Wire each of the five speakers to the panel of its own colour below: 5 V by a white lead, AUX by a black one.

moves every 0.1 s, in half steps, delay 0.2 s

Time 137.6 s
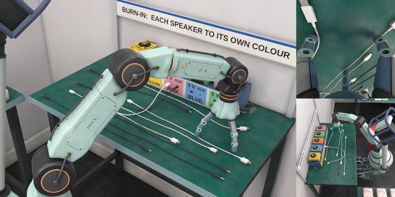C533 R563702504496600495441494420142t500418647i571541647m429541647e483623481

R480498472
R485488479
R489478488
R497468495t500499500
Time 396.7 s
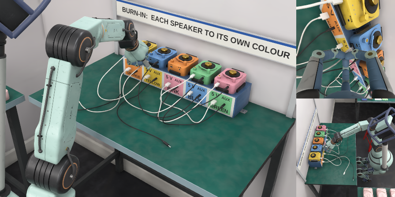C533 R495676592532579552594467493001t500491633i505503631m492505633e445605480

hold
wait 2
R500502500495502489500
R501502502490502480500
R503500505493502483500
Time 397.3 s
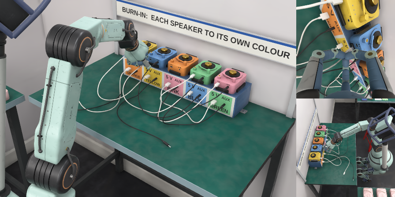C533 R495676591535579551593464493001t500491633i505503631m492505633e445605480

R509498509496500491500
R510498510
R507500510
R506500508
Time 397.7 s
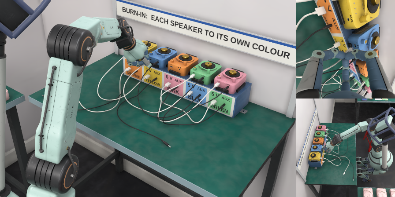C533 R497676593541578548589456494001t500491633i505503631m492505633e445606482

R505500506
R505502504
R504502502500502500500
R502500503500506500500
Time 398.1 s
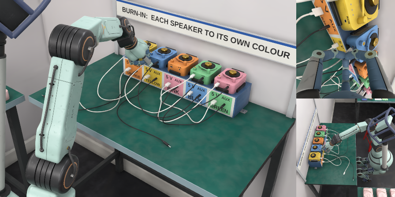C533 R498676594541578548589456494001t500491633i505503631m492505633e446606484

R501500504500510500500
R499500506500514500500
R497500507500514500500t500505497i496498497m506496495
R497500507500512500500t500506497i495497497m507496495
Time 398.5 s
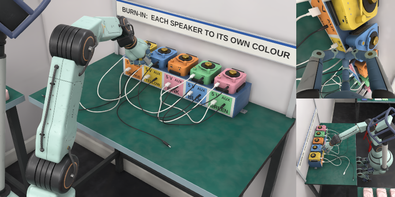C533 R498676595545578545589456488001t500490633i505503631m492505633e446607485

R499500506502508499500t500506496
R501500504
hold
hold
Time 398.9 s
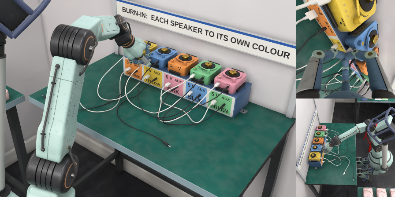C533 R497676595548577542588456482000t500491633i505503631m492505633e446608487

Rt500509494i491495493m512493491
R502502503t500513490i486492487m517490485
R505502506
R507500510t500514490
R508500511
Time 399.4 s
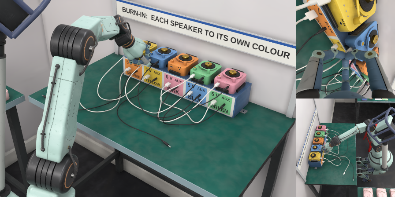C533 R497676596548577542588456482000t500491633i505503631m492505632e446608487

R512502513
R512502513
R513502515
hold
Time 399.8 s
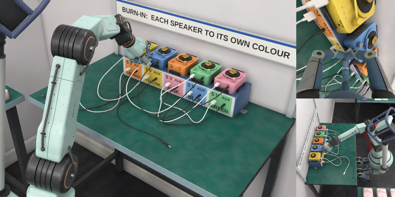C533 R498675597548577542588456482000t500490633i504503631m491505632e446608488

R512504513500500500500
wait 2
R507504507t500512493i489494491m515492489
R503502500t500510494i491495493m512494491
R499502496t500508495i493496495m510495493
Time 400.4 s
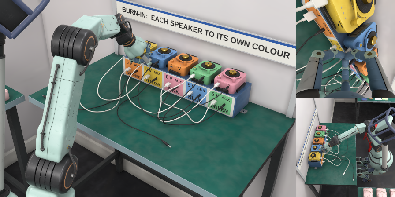C533 R498675597547577542588456483000t500490632i504502630m491504632e446608488

R497502495t500507496i494497496m509495494
R497502495t500506496i495497496m508496494
Rt500504497i497498498m505497496
Rm506496496
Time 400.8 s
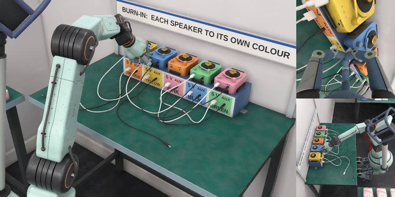C533 R498675596548577542588455482000t500491633i505503631m492505633e446608487

Rt500505497
hold
hold
hold
hold
